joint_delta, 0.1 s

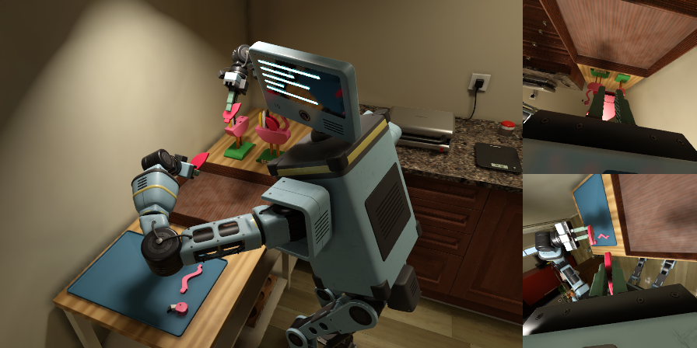R joints 131 26 -72 72 -52 92 46, 519 -58 447, -14 62 -77, 16 -76 -64, 9. L joints 106 57 -68 104 117 -63 -36, 518 168 291, 15 -75 -64, 98 19 1, 18. Torso joints 427. Base. Camera -334 880 1010, 50 -66 -56, -81 -59 -3

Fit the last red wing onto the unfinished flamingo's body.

R500500500500500500500491 L500500500500500500500482 B506467532
